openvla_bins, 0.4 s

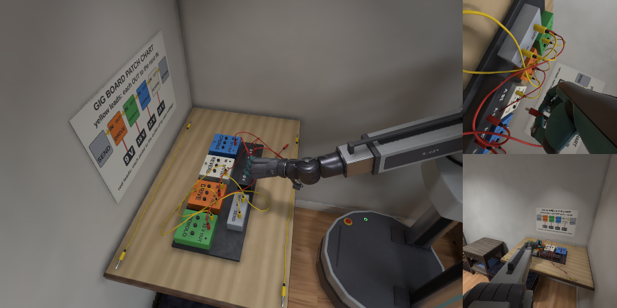R 70 32 989, -39 -37 84, -90 36 -26, 0, tips 17 38 104, 21 57 103, 7 33 70, -8 28 64, -17 31 57. Base. Camera 902, -1 -69 -72

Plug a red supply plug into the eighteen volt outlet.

124 149 157 135 124 126 0 128 127 129 128 129 129 128 128 128 128 128 128 128 128 128 128 128 128
